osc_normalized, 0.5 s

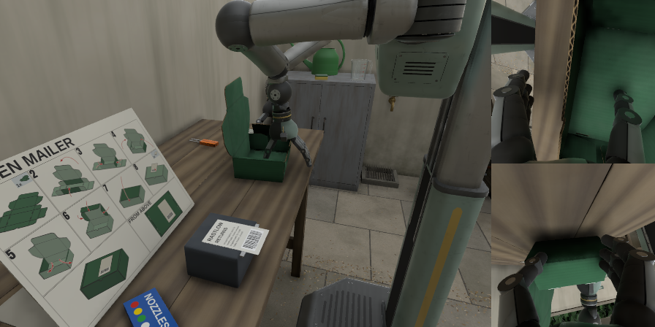R 454 -214 56, -21 74 -64, -97 -22 6, 84, tips 0 -52 145, 23 51 147, 0 50 146, -23 51 146. L 356 -19 28, -13 -1 -99, 98 18 -13, 126, tips 0 76 145, 23 -74 147, 0 -74 147, -23 -74 147. Base. Camera 168 901 460, 31 -85 -43, -94 -34 -1

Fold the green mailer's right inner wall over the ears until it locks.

[-0.028, 0.183, 0.106, 0.117, -0.026, -0.117, -0.35, 0.000, 0.000, 0.000, 0.000, 0.000, 0.000, 0.000, 0.000, 0.000, 0.000, 0.000, 0.000, 0.000, 0.000, 0.000, 0.000, 0.000, 0.000, -1.00, 0.000, 0.000, 0.000, 0.000, 0.000, 0.000, 0.000, 0.000, 0.000, 0.000, 0.000, 0.000, 0.000, 0.000, 0.000]
